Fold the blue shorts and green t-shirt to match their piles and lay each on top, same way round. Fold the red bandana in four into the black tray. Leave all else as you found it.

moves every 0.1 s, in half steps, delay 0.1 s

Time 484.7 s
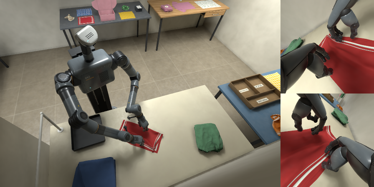C554 R507802342500600500600500505032t517523623i526571625m506572624r485571621e415696342 L518803373500600500429500571032t517478623i526429625m506429624r487460567e497749480

R501518501 L500520500
R501508501 L500510500
hold
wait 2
R500502500 L500500500
R500504500 L500504500
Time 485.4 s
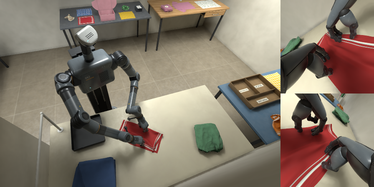C554 R507805342500600500600500505032t517523623i526571625m506572624r485571621e415699343 L518806373500600500429500570032t517478623i526429625m506429624r487460567e496749480

R499506501 L500506500
R499508501 L500506500
R500506500 L500506500
R500506500 L500506500
L500506500
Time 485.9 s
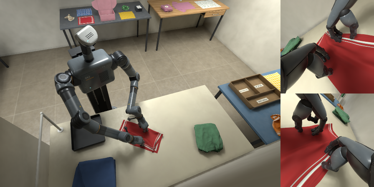C554 R507806342500600500600500505032t517523623i526571624m506571624r485571621e415700344 L518807373500600500429500570032t517478623i526429625m506429624r487460567e496749480

Rm500500501 L499508499
L500510500
R500508500 Li500499500
Rt501503500i500499500m500499500r500496500 L499508501501500501500t501497500i500501500m500501500
Rt501512498i500495499m500497499r500495500 Lt501489498i500505499m500505499r500500498
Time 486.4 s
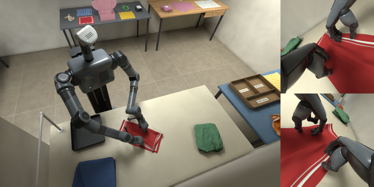C554 R507806342501600500600499505032t516522623i526571624m506571624r485571621e415701344 L518808373500600499429501570032t516478623i526429624m506429624r487460567e496749480

Rt502520495i499490498m500495499 L500508500t502481495i499509498m500508497r500500497
R499506499t502520495i499489498m500494499r500497500 Lt502480495i499510498m500509497
Rt502518494i499489497m500494499r500497500 Lt502482494i499511498m500509497r500500497
Rt501509497i499493498m500495499r500496500 L500506503t501491497i499507499m500506499r500500497
R499506499t499499501i500499500m500498500r500496500 L500506503t500497500m500504500
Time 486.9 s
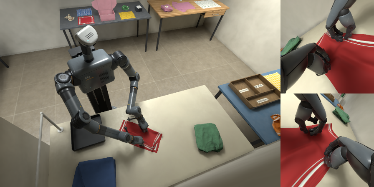C554 R507807342500600500600500505000t519545618i525558622m506564623r486565621e415701344 L518808373500600500429500571000t519455618i525441622m506440621r487460563e496749480

Rt498484506i501508503m500504502r500499500 Lt499502502m500502501r500500497
Rt498483506m500503503r500502500 Lt499504503i500501501m500501501
R499506499i501509503m500504503r500503500 L500508500t499506503i500500501m500500501r500500497
Rt499490503i501508503m500503503 Lt499506503r500499498
Rt499490502 Lt499505502i500498501m500499501
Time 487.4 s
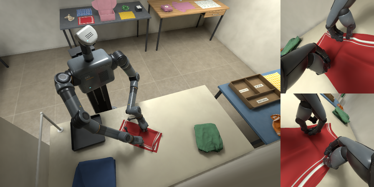C554 R507806342501600500600499505011t517535622i525562624m506563624r486565621e416701344 L518808372500600499429501571000t518459621i524443622m506442622r487460559e496749479

Rt499494501i500502501m500501501r500498500 L500510503t500504501m500499501r500499500
R499508499i500502501m500501501r500498500 Lt500506502i500496502m500497502r500500504
Rt500501500i500499500m500499500r500495500 Lt499507502i500496502r500501509
Rt501510498i500495499m500497499r501494500 L501510501t499508502i500495502m500497502
Rt502518495i499491497m500495498 L501510501t499508502i500494502
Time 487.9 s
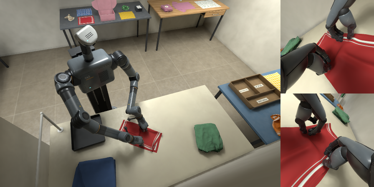C554 R507806342501600500600499505015t517531623i525562624m506563624r486562621e415701344 L518808373500600499429501571005t517463622i524443623m506441623r487460564e496749480

Rt502520493i499490496m500495498 L501508501t499508502m500497502
Rt502520491i499488496m500494498r500498500 Lt500501501i500497501m500499501
Rt502513494i499492497 Lt501493498i500502499m500503499r500500498
R501500499t499488504i500505502m500502502r500502500 L501500499500500500500t502486495i500506498m500506497r500500497
R501502499t500492504i500503501r500499500 Lt502485495i499507498m500507497
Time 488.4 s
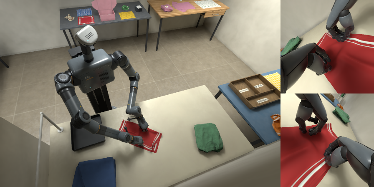C554 R507807342500600500600500505000t517547619i524556623m506556622r487557621e416701344 L518808373500600500429500571004t517462622i525442624m506441624r487460566e496749480

Rt501502500i500497500m500500501r500498500 L501500499r500500497
Rt502517493i499491497m500496499 Lr500500497
Rt503519492i499490497m500495499r500498500 Li500505499m500502500
Rt499490504i500504502m500503502r500501500 Lt499511503i500497501m500494503r500500499
Rt500489504i500505502m500503502 Lt499510503m500495503r500500505
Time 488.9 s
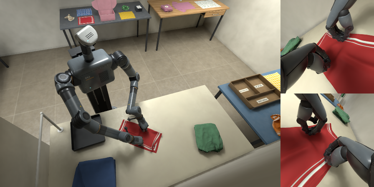C554 R508807342500600500600500505000t517547620i524555623m506555623r487555621e416701344 L518808372500600499429501571000t518455620i524444623m506447622r487460562e496749480

Rt500496503i500499501m500498501r500495500 Lt499504503i500502501m500501502
Rt500502501i500498501m500497501 Lt500500502i500503501m500503501
Ri500497501m500496501 Lt500497500m500505500
Rt500504500i500496500m500496500r500495500 L500504500t500495500i499506500m500505500
R497508500t500505500i499494500m500495500 L500506500t500495500m500505500
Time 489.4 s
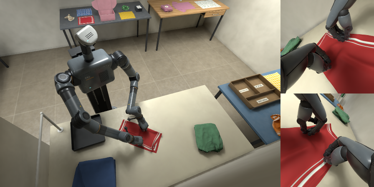C554 R508806342500600500600500505000t517541624i524554625m506553625r487551621e416700344 L518807372500600499429501571000t517461623i524445625m506446625r487460567e496749480

Ri499494499m500495500 L500508500i499506499m500505500
Rt501510497i500494498m500497499 Lt500494500m500505500
R499506499t504526489i499484494m500493496 Lt501489496i499508497m500505497r500500499
Rt507540478i498476488m500489493 Lt504473488i499516493m500512493r500500497
R501506499t507541476i498475487m500488493 Lt507460477i498523489m500518488
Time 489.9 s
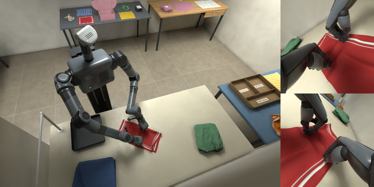C554 R507806343500600500600500505000t516544624i524552625m506549624r487548621e416700344 L518807372500600499429501571000t516459625i524449625m506452625r487460567e496749479

R501506499t508539477i498475487 L501506501t507459476i498524488m500518489r500500497
Lm500517489r500500497
L503506500r500500497
Lr500500497
Lr500500497
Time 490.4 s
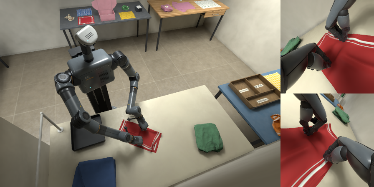C554 R507806342500600500600500505000t515547623i524551625m506549624r487548621e416701344 L518808372500600499429501571000t516456623i524450625m506455623r487460561e496749479

hold
Lr500499497
hold
hold
Lr500499499
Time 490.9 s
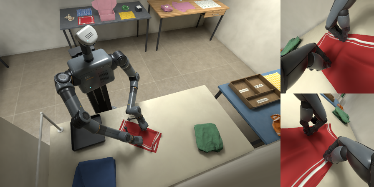C554 R507806342500600500600500505000t515547623i524551625m506549624r487548621e416701344 L518808372500600499429501571000t516456623i524450625m506455623r487459557e496749479

L501504501r500498499
R499500499 L501500501
R497494497 L501492501
R500486497 L501484501
R499478499 L501478501
R497478500 L500476503
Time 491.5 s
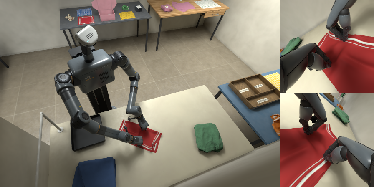C554 R507804342500600500600500505000t515547623i524551625m506549624r487548621e415698342 L518805373500600499429501571000t516456623i524450625m506455623r486457556e496749480

R499478499 L500478503503500500500
R497480500t501495500i500500499m500502500r500504500 L500478500
R499482499t501494500i500501500m500503501 L500480500t501502500i500499500m500494502r500501503
R499486499i500501500 L499484501r500502506
R499490501t500506497i500495498m500499500 L500490503r500502507
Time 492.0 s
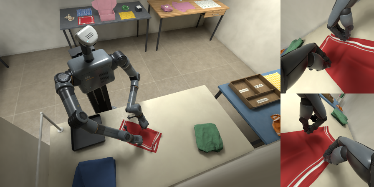C554 R507798342500600500600500505000t516542623i524553625m506551625r487551621e414693341 L518799373500600500429500571000t517458624i524447625m506452624r487458559e497749480

Rm500499499 Lt500497499i500503499m500498500r500502506
Rt500503499i500498499m500500499 Lt501490496i499506497m500502498r500499498
Lt501492497i500505498m500501499r500500497
Lt500496498i500503498m500499500
Rm500499500 Lt500499499i500502499m500499501r500499497
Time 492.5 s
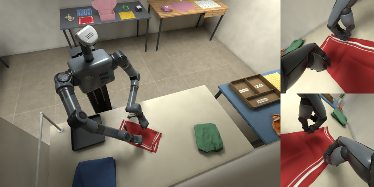C554 R507798342500600500600500505000t516543623i524553625m506552625r487552621e414693341 L518798373500600501429500571000t517457623i524447625m506450623r487459560e497748481

Lt500498499r500499499
Lt500498499
Lt499504501i501494502m500496502r500501502
Lt499520503i502477504m500487504r501504513
Lt497540502i504459501m500466505r500494543
Lt500547499i504457497m500449500r498460560
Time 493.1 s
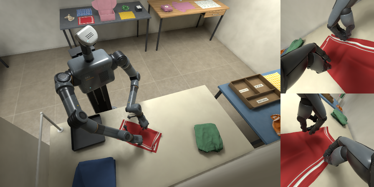C554 R507798342500600500600500505000t516543623i524553625m506552625r487552621e414693341 L518798373500600501429500571026t516474626i526426629m506437628r487463574e497748481

Lt502535497m500459498r495434548
Lt502520497i502483496r495439521
Lt501511497i501493498m500489497
Lr499488498
Rm500498500 Lt500503499m500497499
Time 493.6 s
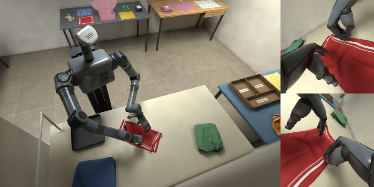C554 R507798342500600500600500505000t516543623i524553625m506552625r487552621e414693341 L518798373500600501429500571096t517512622i529394623m506394625r482395622e497748481

Lt500496501i500503501m500500499r500500499
Rt500497500i500502501m500503500r500504500 Lt500487502i499511501m500507500r501506500
Rt500484501i501515502m500513501r499515501 Lt500482502i498516501m500512500r501511500
Rt500472501i502526501m500523501r498527501 Lt500485501i499513500m500512500r501512500
Rt500472500i502526499m500523500r498522500 Lt500488500i499511500m500512500r501511500
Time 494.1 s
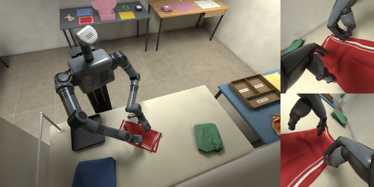C554 R507798342500600500600500505017t516530624i525565627m506563626r486565622e414693341 L518798373500600501429500571074t517497624i528409625m506404625r483404621e497748481

Rm500514499 Lt500495500i499506500m500512500r501511500
Ri501507499m500510499r499507499 Lt500494500i499506500m500512500r501511500
Rt501498500 Lt500496500i500505500m500505500r500504500
Lm500505500r500505500
Ri500499499m500501499 Lt500495500i500503500m500501500
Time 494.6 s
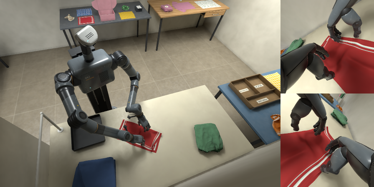C554 R507798342500600500600500505053t516512623i527582625m506581625r484581621e414693341 L518798373500600501429500571055t517489624i527418625m506417625r484416621e497748481

Lt500501500i500501500r500501500
Lt500497500i500503500m500501500r500501500
Lt500501500i500500501
Li500499500
Li500499500
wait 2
R496514501500500497500 L494514500499500499500
R493528504 L492528500497500497500
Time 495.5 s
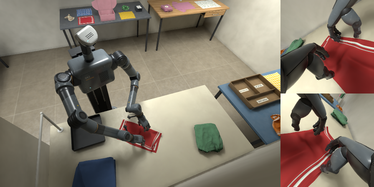C554 R507799342501600500600499505052t517512623i527581624m506581624r484581621e413694340 L518800373500600500429500571052t517487624i527419625m506419625r484418621e497749481

R489532506499500496500 L489532500497500497500
R492528506500498494500 L489528500494500497500
R493518501 L493518501
hold
hold
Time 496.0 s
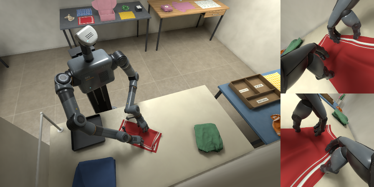C554 R505805343504600500600496506052t517512623i527581624m506581624r484581621e409702341 L516806373502600497429504571052t517487624i527419625m506419625r484418621e494750482

hold
R500502500 L500502500
R500506500 L500504500
R500508500 L500508500
R500508500 L500508500
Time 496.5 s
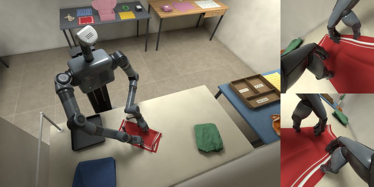C554 R505806343504600500600496506052t517512623i527581624m506581624r484581621e409703341 L516807373502600497429504571052t517487624i527419625m506419625r484418621e494750482

R500508500 L500508500
R500510500 L500508500
L500510500
L500512500
Rt501501501
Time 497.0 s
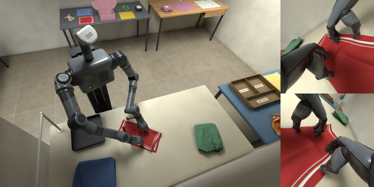C554 R505806343503600500600497506052t516512623i527581624m506581624r484581621e410703342 L516807373502600497429504571052t516487624i527419625m506419625r484418621e494750481

L501510501
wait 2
Rt500504500i500498500m500499500r500496500 Lt501497500i500502500m500501500r500505500
Rt501513499i499493500m500497500r501494500 Lt501489499i500506499m500503499r501506500
Rt501521497i499489499m500494499 Lt502482498i499510499m500505499
Rt502524496i499488499m500493499r500496499 Lt502480497i499510499m500506499r500504500
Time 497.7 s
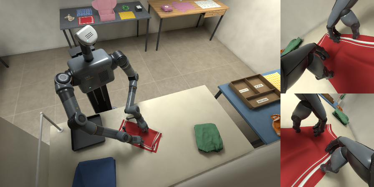C554 R505806343503600500600497506040t517520623i526575624m506578624r485576622e410703342 L516807373502600497429503571041t517480623i526425624m506421624r485423621e494750481

R500508500t502521495i499488498m500491499r500495499 L503510500t502481496i499511498m500507499r500505500
Rt501508498i499493499r501493500 Lt500491498i499507499m500507500r501507500
R500506500t500499501i500497500m500495500r501492500 L500508500t500499501i500503500r501507500
R500508500t499494503m500497501r501493500 Lt499505502i500500501r501506500
Rt499493503i500502501 L499508501t499505502i500499501m500502501r500505500
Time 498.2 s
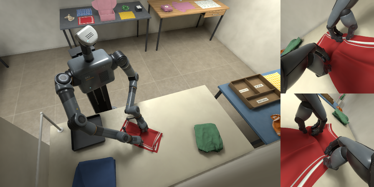C554 R505807343504600500600496506014t518536621i525564623m506569623r486567621e409704342 L516808373503600497429504571017t518465621i525434623m506429624r486432621e493750481

R497510500t499494502r500497500 L499510501t499506502
Rt499494502i500501501m500498501r500497500 Lt499506502r500503499
Rt499494502 L500512503m500502500
Rt499493502i500501501m500500501r500499500 Lt499507502i500499500m500501500r500501500
Rt499491501i500504500m500503500r500505500 Lt499509502i500496501m500499500r500496500
Rt499488501i501507500m500505500r499510500 Lt499513502i501494500m500496500r499492500
Rt499487501i501508500m500506500r499510500 Lt499513502i501494500m500496500r499491500
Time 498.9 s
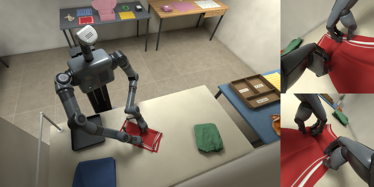C554 R505806343504600500600496506019t517532622i525567624m506569624r486565621e409704342 L516808373503600497429504571020t518467622i525432624m506430624r486434621e493750481

Rt499486502i501507500m500506500 L500512503t499515502i501495500m500496500
R497510500t500487502r500503500 Lt499514502
Rt500486503i500502501m500503501 L500512503t499515502
Rt500487502i500500501m500500501 Lt500514501
Rt500497501r500497500 L500512503t500503501r500504500
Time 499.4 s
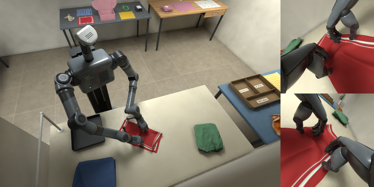C554 R505806343504600500600496506037t517521623i526575625m506575625r485574621e410704342 L516807373502600497429504571036t517478623i526426624m506425624r485426621e494750481

Rt500509499i500496499m500498499r500496500 L500512503t501492499i500503500m500502500
Rt501518496i499492498m500496498 Lt501481497i499508499m500504499
R499512499t502522495i499490498m500494498r500498500 Lt502473493i499513497m500507498
R501510499t503526491i499486496m500492498r500498500 L503510500t503469488i499517495m500509497r500502500
Rt502518494i499489497m500493499r500497500 Lt502480493i499512497m500508499r500504500
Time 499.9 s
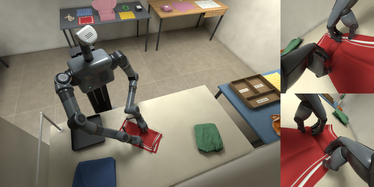C554 R505807343503600500600497506015t518537620i525567623m506570623r485570621e410704342 L516808373502600497429503571011t518461619i525435623m506430623r485430621e493750481

Rt501507498i500493499r500496500 L499506501t501495499i500505499m500505500r500504500
R497506500t500497503i500499501m500498501r500496500 L497508503t500503503i500502501m500502501r500504500
R496508499t500494503i500500501r500496500 Lt499506504i500501501r500504500
R499510499t499493503i500501501m500500501r500496500 L500510503t499508504i500500501m500501501r500504500
Rt499493503m500500501r500496500 Lt499508503i500499501r500504500
